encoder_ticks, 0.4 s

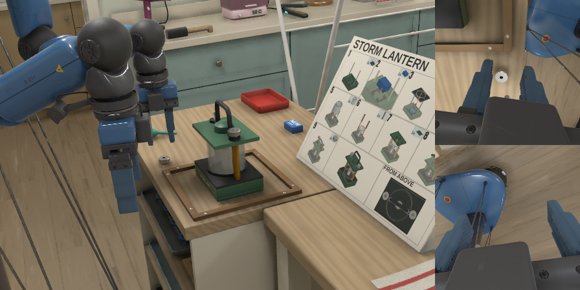R joints 27 -13 128 0 -114 -27, 312 -334 160, 1 -1 -100, 0 -100 1, 94. L joints -35 -4 107 0 -102 -52, 352 28 91, 1 0 -100, -100 -6 -1, 36. Torso joints 841. Base. Camera 404 -1068 539, 6 91 -40, 99 -10 -8
2356,1899,3504,2048,749,1739,94,1652,2002,3262,2045,883,1462,36,841,0,0,2048

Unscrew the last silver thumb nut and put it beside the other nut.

2356,1899,3503,2048,749,1739,94,1587,2135,3208,2049,805,1355,36,841,0,0,2048
